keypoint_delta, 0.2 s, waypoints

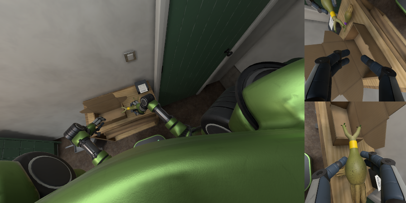R -163 848 312, -64 69 34, -18 -56 81, 33, tips 0 -26 145, 12 20 146, -12 27 146. L -384 823 187, 33 68 65, -31 73 -61, 26, tips 0 22 145, 12 -21 146, -12 -21 146. Base. Camera 1027, 0 92 40, 100 0 0

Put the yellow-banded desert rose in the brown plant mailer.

R497500499498492512503508488t500509498i500493498m500492498 L497501499498503498501497503t500500500i500500500m500500500 B502550500
